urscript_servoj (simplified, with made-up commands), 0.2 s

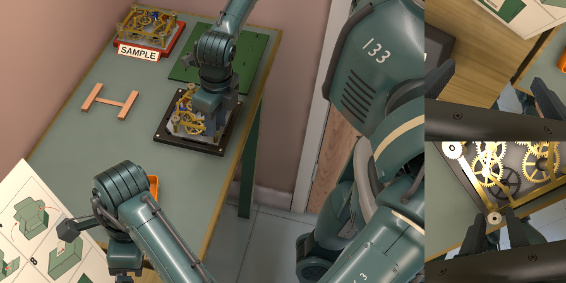R joints 56 53 -84 123 63 -84 101, 334 -192 65, -2 0 -100, -51 -86 1, 29. L joints 57 42 -61 102 67 -100 51, 456 205 137, 0 0 -100, 0 -100 0, 110. Torso joints 502. Base. Camera 331 665 940, 1 -68 -73, -100 -3 1
right: servoj([0.9823, 0.9231, -1.4589, 2.1388, 1.0941, -1.4674, 1.7608])
right: rq_move(189)
left: servoj([0.9879, 0.7400, -1.0606, 1.7797, 1.1750, -1.7375, 0.8962])
left: rq_move(0)
set_torso([0.502])
set_base([0.000, 0.000, 0.0000])

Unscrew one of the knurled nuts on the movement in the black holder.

right: servoj([0.9197, 0.9169, -1.3861, 2.1379, 1.0770, -1.5034, 2.2127])
right: rq_move(255)
